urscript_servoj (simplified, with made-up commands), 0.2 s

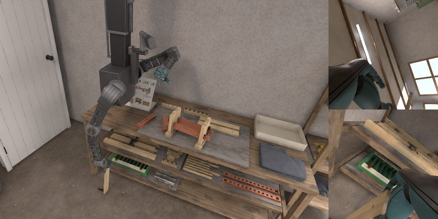R joints -31 5 -9 39 97 -35 -167, -90 -163 340, -1 -1 -100, 12 99 -1, 34, tips 15 14 124, 15 81 125, 6 45 62, -10 43 55. L joints 120 14 -95 110 -33 -27 84, 391 -264 1349, 69 -72 0, 64 61 -47, 22, tips 16 -21 124, 15 -72 125, 7 -43 74, -10 -40 66. Torso joints 308. Base. Camera 591 -1311 1811, -15 84 -52, 97 23 9
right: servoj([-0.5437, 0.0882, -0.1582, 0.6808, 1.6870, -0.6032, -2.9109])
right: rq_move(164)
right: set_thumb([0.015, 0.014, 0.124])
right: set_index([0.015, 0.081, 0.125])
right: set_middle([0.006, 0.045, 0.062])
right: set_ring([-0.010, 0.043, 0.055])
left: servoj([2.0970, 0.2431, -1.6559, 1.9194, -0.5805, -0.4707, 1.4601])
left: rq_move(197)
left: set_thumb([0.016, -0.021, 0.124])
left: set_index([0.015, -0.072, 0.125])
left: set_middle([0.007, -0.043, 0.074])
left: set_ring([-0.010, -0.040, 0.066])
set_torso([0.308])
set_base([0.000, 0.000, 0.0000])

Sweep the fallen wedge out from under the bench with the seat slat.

right: servoj([-0.5456, 0.0890, -0.1591, 0.6837, 1.6859, -0.6027, -2.9083])
right: rq_move(204)
right: set_thumb([0.017, 0.035, 0.120])
right: set_index([0.017, 0.060, 0.122])
